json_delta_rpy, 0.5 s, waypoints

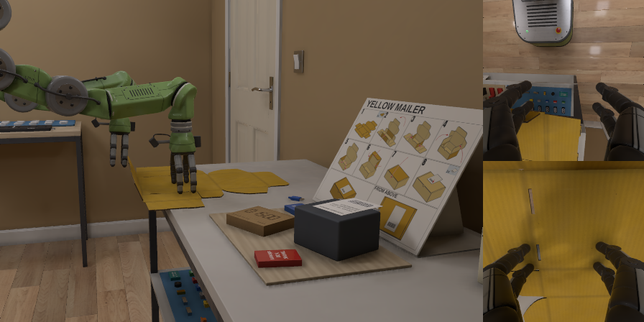R 586 -66 797, 2 0 -100, 2 100 0, 101, tips 18 -59 147, 18 58 147, -18 58 147, -18 -59 147. L 422 238 813, -9 -12 -99, 2 99 -13, 100, tips 18 58 147, 18 -58 147, -18 -58 147, -18 58 147. Base. Camera 350 -1450 1123, 28 94 -18, 96 -28 0

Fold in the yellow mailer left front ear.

{"right": {"position": {"x": -4.5, "y": -1.0, "z": -16.2}, "rotation": {"roll": -0.2, "pitch": 0.7, "yaw": 1.0}, "grip": 0.79, "thumb": {"thumb_x": -0.6, "thumb_y": 0.3, "thumb_z": 0.1}, "index": {"index_x": 0.0, "index_y": -1.1, "index_z": 1.3}, "middle": {"middle_x": 0.0, "middle_y": 0.3, "middle_z": -0.4}, "ring": {"ring_x": 0.0, "ring_y": 4.7, "ring_z": 1.7}}, "left": {"position": {"x": 67.2, "y": -18.8, "z": -6.1}, "rotation": {"roll": 1.2, "pitch": -1.3, "yaw": -4.7}, "thumb": {"thumb_x": 0.0, "thumb_y": 0.5, "thumb_z": -0.1}, "index": {"index_x": 0.0, "index_y": -0.3, "index_z": 0.0}, "middle": {"middle_x": 0.0, "middle_y": -0.3, "middle_z": 0.0}, "ring": {"ring_x": 0.0, "ring_y": 0.3, "ring_z": 0.0}}, "base": {"forward": 1.0, "left": 0.0, "turn_left": 0.0}}
